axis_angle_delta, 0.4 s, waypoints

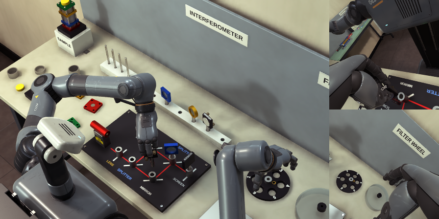R 479 -372 1178, 0 0 -100, 100 0 0, 96, tips 17 -13 122, 29 106 123, 6 107 125, -18 107 121. L 393 52 1021, 0 -2 -100, 65 76 -2, 7, tips 16 -35 123, 24 -58 125, 6 -59 124, -13 -42 57. Base. Camera -306 -864 2424, 45 52 -73, 70 -71 -8

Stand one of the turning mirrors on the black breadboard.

right position: 0.0 0.1 0.1
left position: -1.5 -1.2 -1.3; rotation: 0.00 0.00 -1.00 4.5; gripper: 0.0; thumb: 0.7 -3.4 -1.6; index: -0.2 2.0 -0.9; middle: 0.0 1.6 -0.9; ring: 0.0 -0.1 -0.1
base: 0.0 0.0 0.0
